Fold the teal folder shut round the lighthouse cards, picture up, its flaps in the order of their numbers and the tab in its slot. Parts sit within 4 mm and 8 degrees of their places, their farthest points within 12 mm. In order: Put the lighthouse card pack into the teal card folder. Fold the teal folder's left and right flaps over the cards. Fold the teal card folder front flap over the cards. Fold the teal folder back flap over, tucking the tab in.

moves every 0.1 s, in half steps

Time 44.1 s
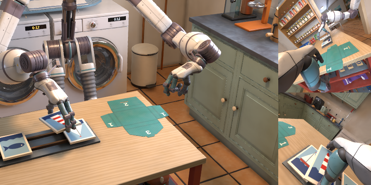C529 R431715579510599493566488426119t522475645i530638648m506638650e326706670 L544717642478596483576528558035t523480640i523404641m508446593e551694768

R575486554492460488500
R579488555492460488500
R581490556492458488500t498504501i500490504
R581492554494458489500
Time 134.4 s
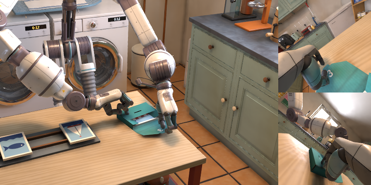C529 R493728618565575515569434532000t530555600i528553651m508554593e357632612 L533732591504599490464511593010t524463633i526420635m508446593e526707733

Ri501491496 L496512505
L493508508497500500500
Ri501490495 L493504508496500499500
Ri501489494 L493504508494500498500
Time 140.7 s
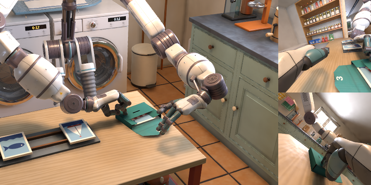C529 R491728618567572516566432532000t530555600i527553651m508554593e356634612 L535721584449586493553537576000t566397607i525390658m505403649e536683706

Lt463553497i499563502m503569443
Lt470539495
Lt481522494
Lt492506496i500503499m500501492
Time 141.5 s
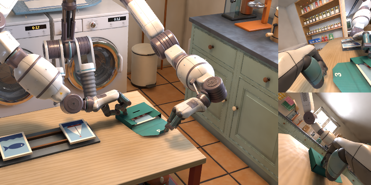C529 R491728618567572516566432532000t530555600i527553651m508554593e356634612 L535727585449586493553537576000t530446600i526440654m508445593e535684707

L498542509
L497534510
L494526510
L493516508
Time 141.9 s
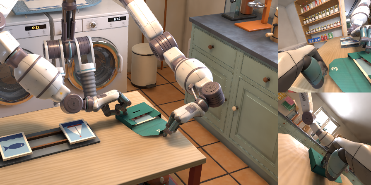C529 R491728618567572516566432532000t530555600i527553651m508554593e356634612 L534733587449586493553537576000t530446600i526440654m508445593e534687709

L496508505
L496506505500502500500
L496502505499504502500
L495492503
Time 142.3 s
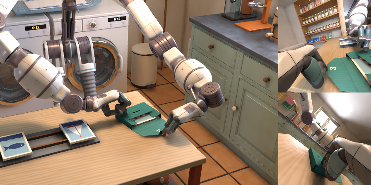C529 R491728618567572516566432532000t530555600i527553651m508554593e356634612 L533733588449586493554538575000t530446600i526440654m508445593e534688710

L494482500500504503500
L493478502500506503500i500501500
L492478506499506504500
L488480511497508503500
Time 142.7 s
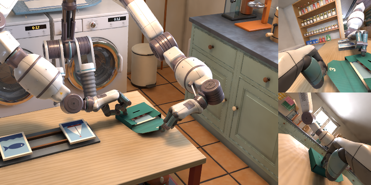C529 R491728618567572516566432532000t530555600i527553651m508554593e356634612 L531728589447584495556540573000t530446600i526440654m508445593e534687710

L485482514496510505500
L481486516498510506500
L479490519498512506500i500501500
L477492517498512506500
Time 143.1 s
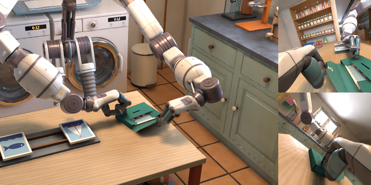C529 R491728618567572516566432532000t530555600i527553651m508554593e356634612 L527724593444583497560543567000t530446600i526440654m508445593e534689712

L474494518498514506500
L471504515496514507500
L471510512496514507500
L472518508498512506500
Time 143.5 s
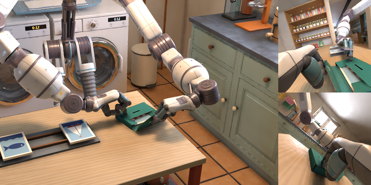C529 R491728618567572516566432532000t530555600i527553651m508554593e356634612 L522725597440580500564548560000t530446600i526441654m508445593e532690711

L475522505497508503500
L479526500499506502500
L484528500
L487528497
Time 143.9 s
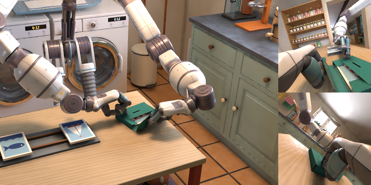C529 R491728618567572516566432532000t530555600i527553651m508554593e356634612 L517730597439579501565549557000t530446600i526441653m508445593e530691710

L490528499
L494520498
L497514497
L500508497i499500500
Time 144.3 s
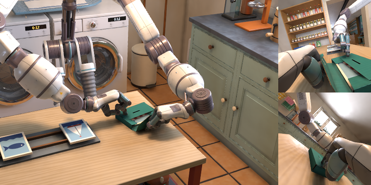C529 R491728618567572516566432532000t530555600i527553651m508554593e356634612 L516733597439579502565549558000t530446600i526441653m508445593e528692709

Li500499500
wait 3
L500502500
Li500498501
hold
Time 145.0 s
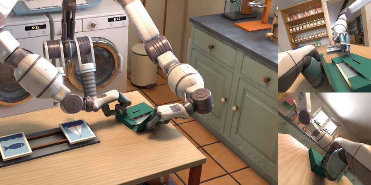C529 R491728618567572516566432532000t530555600i527553651m508554593e356634612 L516733597439579502565549558000t529446600i526440654m508445593e528692710

hold
L498498499i499500500
L497496500
L497494500
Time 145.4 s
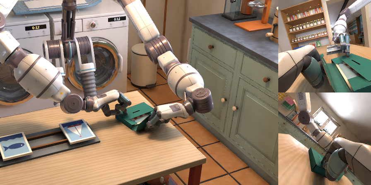C529 R491728618567572516566432532000t530555600i527553651m508554593e356634612 L516733597439579502565549558000t530446600i526440654m508445593e528692710

L497494500
L497492500
L497492500
L497492503
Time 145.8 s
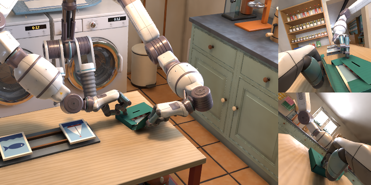C529 R491728618567572516566432532000t530555600i527553651m508554593e356634612 L515731598439580501566549558000t530446600i526440654m508445593e528693711

L496490505i500501500
L495490506499498502500e507506519
L495490506497496500500
L495490509498494499500i500501500
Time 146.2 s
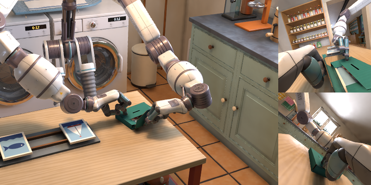C529 R491728618567572516566432532000t530555600i527553650m508554593e356634612 L514728599440580499565549558000t530446600i526440654m508445593e530694714

L492490512498490499500
L491492513497488497500
L491492516497488497500
L493492518497486497500
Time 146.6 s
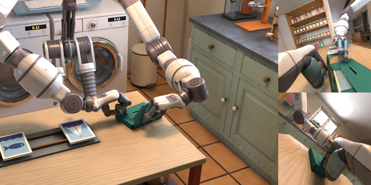C529 R491728618567572516566432532000t530555600i527553651m508554593e356634612 L513726602442581493561549563000t530446600i526440654m508445593e530699723

L493496520496484499500
L493498520494484498500
L494498519495486496500
L495498515497488497500
